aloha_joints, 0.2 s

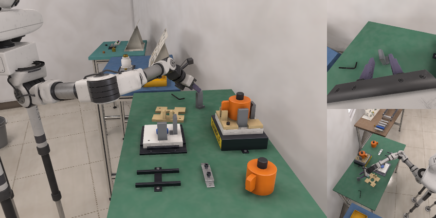R joints 26 99 -92 93 -107 43 35, 869 314 111, 55 53 -64, 69 -72 0, 40. Torso joints 579. Base. Camera 865 -930 559, -11 91 -41, 99 10 -4
[0.451, 1.734, -1.610, 1.630, -1.868, 0.748, 0.617, 0.37, 0.579, 0.000, 0.000, 0.000]

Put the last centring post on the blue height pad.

[0.416, 1.709, -1.630, 1.589, -1.890, 0.733, 0.614, 0.37, 0.579, 0.000, 0.000, 0.000]
